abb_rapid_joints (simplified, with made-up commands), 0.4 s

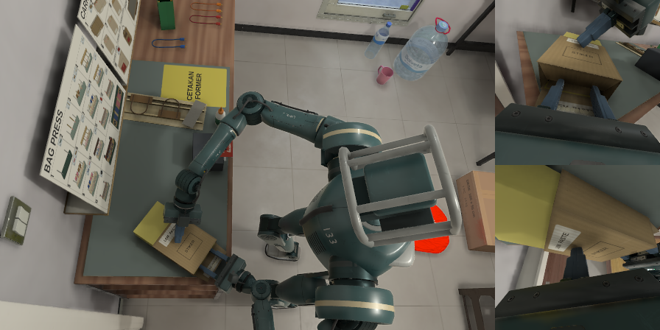R joints 75 26 -91 85 -82 44 -51, 508 40 80, 9 65 -75, -97 -12 -21, 0. L joints 39 50 -97 121 132 52 101, 410 86 28, 85 -45 -27, -46 -89 0, 50. Torso joints 385. Base. Camera 409 281 1259, -8 -40 -91, -99 -8 12
T_ROB_R: MoveAbsJ [75.3,25.5,-91.4,85.0,-81.9,44.1,-50.9], v10, fine, tool0;
T_ROB_R: g_MoveTo 0.0;
T_ROB_L: MoveAbsJ [39.2,50.1,-96.6,121.0,132.0,52.2,101.5], v10, fine, tool0;
T_ROB_L: g_MoveTo 50.2;
Set_torso [384.6];
Set_base [0.0,0.0,0.0];

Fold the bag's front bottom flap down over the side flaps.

T_ROB_R: MoveAbsJ [74.9,25.2,-91.5,84.4,-81.7,44.2,-51.3], v10, fine, tool0;
T_ROB_L: MoveAbsJ [40.0,48.4,-95.0,119.5,131.2,51.8,101.9], v40, fine, tool0;
Set_base [-0.3,0.2,0.0];
